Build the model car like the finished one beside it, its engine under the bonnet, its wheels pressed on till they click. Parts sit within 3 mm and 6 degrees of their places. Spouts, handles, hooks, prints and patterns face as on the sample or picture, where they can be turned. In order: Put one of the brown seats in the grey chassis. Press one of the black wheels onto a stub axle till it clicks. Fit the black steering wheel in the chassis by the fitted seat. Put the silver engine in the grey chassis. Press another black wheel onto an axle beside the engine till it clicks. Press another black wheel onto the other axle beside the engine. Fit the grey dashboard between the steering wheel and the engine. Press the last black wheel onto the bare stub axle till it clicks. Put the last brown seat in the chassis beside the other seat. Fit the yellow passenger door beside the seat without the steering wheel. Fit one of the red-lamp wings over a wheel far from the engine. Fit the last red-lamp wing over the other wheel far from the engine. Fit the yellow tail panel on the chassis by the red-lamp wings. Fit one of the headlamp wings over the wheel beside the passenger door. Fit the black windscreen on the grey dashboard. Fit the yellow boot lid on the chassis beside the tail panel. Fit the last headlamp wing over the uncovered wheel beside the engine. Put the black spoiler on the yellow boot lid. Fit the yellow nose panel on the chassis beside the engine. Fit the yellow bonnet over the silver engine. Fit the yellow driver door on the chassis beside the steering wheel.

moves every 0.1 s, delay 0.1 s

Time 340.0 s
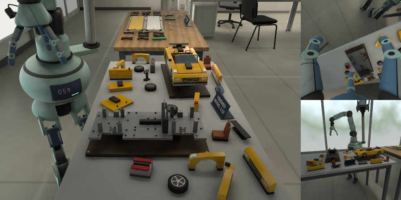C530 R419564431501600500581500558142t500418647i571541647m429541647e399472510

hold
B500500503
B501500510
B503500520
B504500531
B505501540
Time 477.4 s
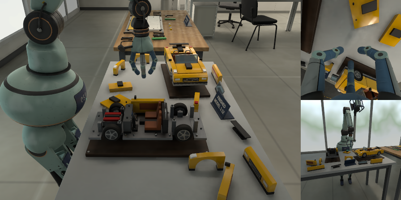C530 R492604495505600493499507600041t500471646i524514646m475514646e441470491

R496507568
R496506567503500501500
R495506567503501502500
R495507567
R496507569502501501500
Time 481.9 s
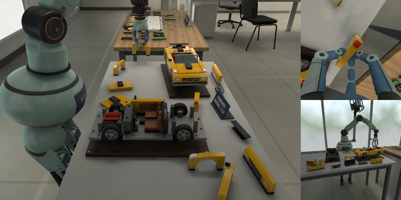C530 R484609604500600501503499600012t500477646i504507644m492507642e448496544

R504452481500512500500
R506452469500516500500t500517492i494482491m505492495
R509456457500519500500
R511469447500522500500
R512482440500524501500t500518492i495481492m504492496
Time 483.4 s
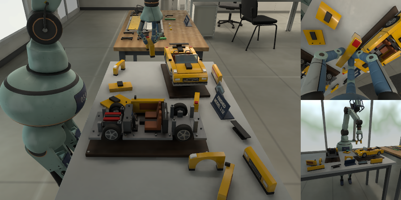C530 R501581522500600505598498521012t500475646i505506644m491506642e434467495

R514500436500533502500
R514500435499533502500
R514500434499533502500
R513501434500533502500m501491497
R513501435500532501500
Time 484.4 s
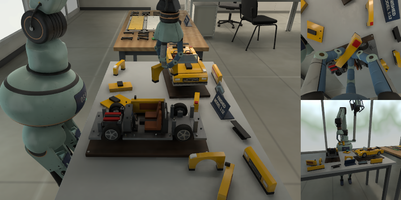C530 R515581451500600508556506417012t500475646i505506644m491505642e446473474

R514501435500523502500
R514503435500522502500
R513507439499519501500
R512513445499516501500
R509519458499512501500
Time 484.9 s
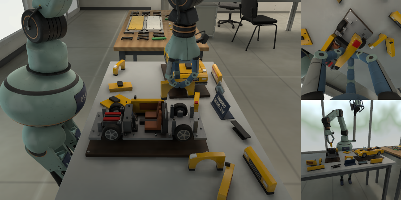C530 R522582417500600509515509402012t500475646i505506644m491505643e456485456

R507524472500509500500
R505524486499505500500
R502524497499502500500
R501526505
R500529507
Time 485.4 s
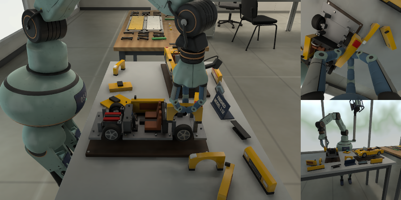C530 R525594403500600509500509400012t500475646i505506644m491505643e463496447

R500525506
R500515504
R500507502t500521490i497484493m499489497
hold
R500500501
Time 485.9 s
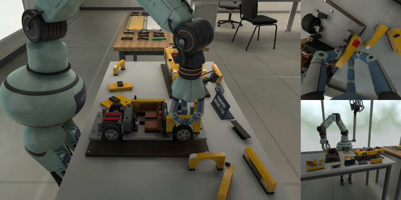C530 R525605405500600508501508400012t500475646i505506644m491505642e465499446

hold
hold
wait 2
R501501500500499500500
R503502500499497500500
R503502500499497500500
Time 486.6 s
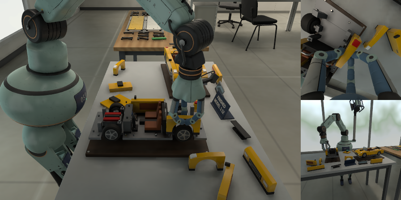C530 R526605406500600508502508400013t500475646i505506644m491505642e465499446

R502501500499498500500
R501502500
R500503500
R500504500
R500505501
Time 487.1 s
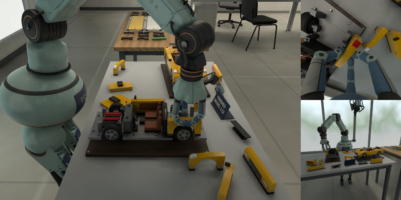C530 R526606406500600507505507400013t500475646i505506644m491505643e466500446

R500507501
R500508500
R500506500
hold
hold
R500502500t500511496i497495498m501496499
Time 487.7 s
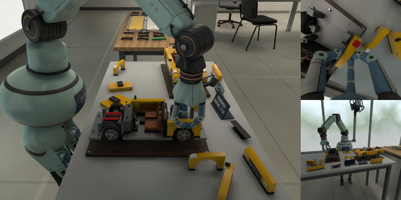C530 R526608406500600507505507400013t500475646i505506644m491505642e467501446

R500500500t500499500i500500501m500500501
Rt500498500i502501500m498501500
Rt500496500i504501500m496502500
hold
Rm497501500
Rt500501500
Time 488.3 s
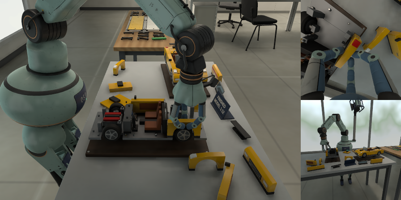C530 R526608406500600507505507400019t500471646i507508644m488507643e467501446

R500498501t500504500
R500492502t500505500
R500486503
R501483504
R504483508500498499500i500499499
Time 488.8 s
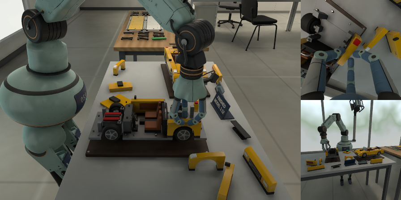C530 R527604406500600507505507400019t500475646i509509645m486508643e466499447

R509487518500494499500i505502500m497502501
R514492530500488499500t500496500i513506501m492505502
R520497544499480499500i514506502m491505503
R524499555499472499500i511504502m492505503
R524499560498466498500i507502501m495503502
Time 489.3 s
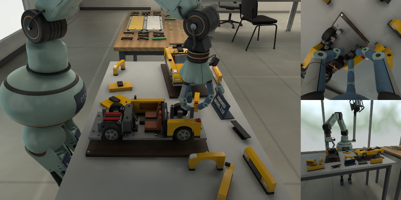C530 R534599422501600506528505404034t500473646i520513645m480512645e466495455

R522500563498462498500t500499500m497502501
R520500566499460499500i502501501
R517501564499461499500
R514504559499465499500
R510510552499470499500
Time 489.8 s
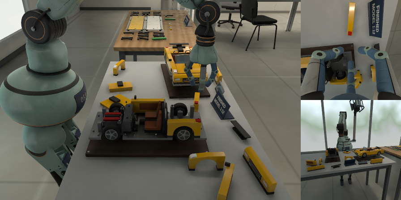C530 R545600457500600502584501446041t500471646i525515647m476514646e471493471

R507521540499477499500
R505529527500483500500
R503529514500489500500
R502525506500494500500
R500520502
